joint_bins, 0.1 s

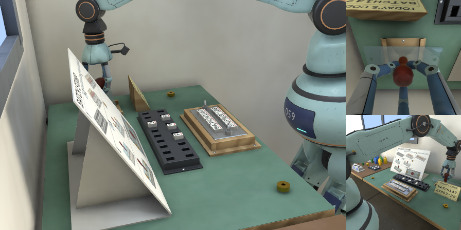R joints 27 57 50 4 66 -85, 589 -309 904, 0 0 -100, 56 83 0, 18, tips 0 -18 146, 15 8 146, -13 8 146. Torso joints 283. Base. Camera 741 941 1307, -27 -88 -38, -95 32 -5

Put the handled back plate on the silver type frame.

128 122 131 128 131 128 5 128 129 128 127 127 127 130 127 127 128 128 128 128
